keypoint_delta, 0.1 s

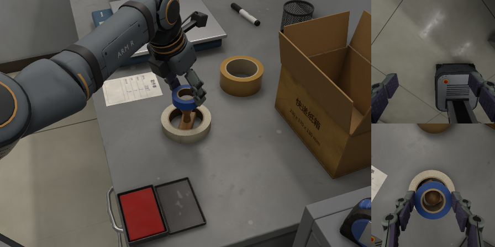R -14 537 642, 20 96 22, 74 0 -67, 59. L -632 583 1000, 0 100 0, 89 0 -46, 106. Camera 641, -2 70 71, 100 3 0

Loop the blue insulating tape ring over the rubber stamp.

R500520500508499493493499506 L500500500500500500500500500
